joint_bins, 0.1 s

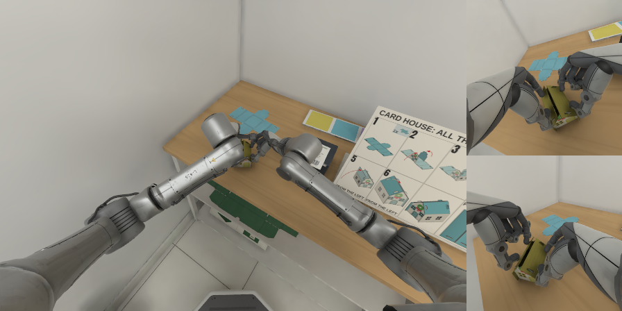R joints 21 30 -39 105 26 -49 68, 639 -79 851, 3 64 -77, 100 -6 0, 18, tips 16 27 122, 18 75 124, 7 47 80, -11 44 71. L joints 36 13 -48 97 9 -79 62, 642 -29 869, -1 -18 -98, -100 5 0, 17, tips 16 -27 123, 17 -74 124, 7 -47 80, -11 -43 72. Torso joints 775. Base. Head -1 51. Camera 131 -2 1467, 62 -1 -78, -2 -100 0

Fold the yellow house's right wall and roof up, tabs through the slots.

128 128 128 128 128 128 128 44 128 128 128 128 128 128 128 128 128 128 128 128 124 129 131 128 131 137 128 42 128 128 128 128 128 128 128 128 128 128 128 128 128 128 128 128 128 128
